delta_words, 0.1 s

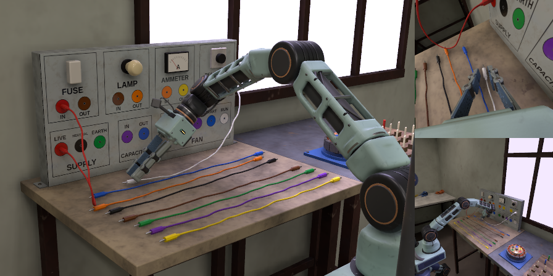R -174 471 1312, -63 70 -33, -46 1 89, 24. Base. Camera 504, 1 28 96, 100 -2 0

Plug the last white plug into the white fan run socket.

R right 1 down 8 away 1 tipaway 0 B500500500
